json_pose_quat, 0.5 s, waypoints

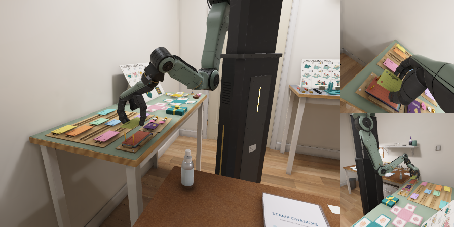R 0 497 89, 0 0 -100, 78 63 0, 51, tips 19 20 149, 31 91 150, 8 91 150, -14 51 68. Base. Camera -705 721 342, 84 -46 -30, -49 -87 -1
{"arm": {"position": [0.000, 0.497, 0.089], "rotation": [0.001, 0.433, 0.901, 0.000], "gripper": 0.051, "thumb": [0.019, 0.020, 0.149], "index": [0.031, 0.091, 0.150], "middle": [0.008, 0.091, 0.150], "ring": [-0.014, 0.051, 0.068]}, "base": [0.000, 0.000, 0.000]}

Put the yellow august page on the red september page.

{"arm": {"position": [-0.013, 0.500, 0.076], "rotation": [-0.002, 0.432, 0.902, -0.002], "gripper": 0.037, "thumb": [0.021, 0.031, 0.148], "index": [0.030, 0.085, 0.149], "middle": [0.008, 0.086, 0.149]}}
